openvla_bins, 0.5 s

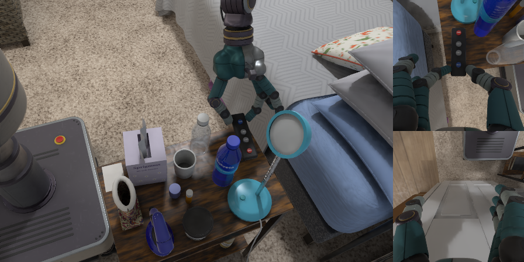R -773 310 431, -7 55 83, 93 -27 26, 202, tips 0 -119 232, 37 116 235, 0 116 235, -37 116 235. L 136 -51 1012, 7 86 50, -97 17 -15, 41, tips 0 36 231, 37 -124 232, 0 -33 234, -37 -135 229. Camera 886, 7 -55 -83

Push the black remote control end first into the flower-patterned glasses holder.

128 128 128 128 128 128 255 128 128 128 128 128 128 128 128 128 128 128 128 130 84 58 159 155 147 33 128 128 128 128 128 128 128 128 128 128 128 128
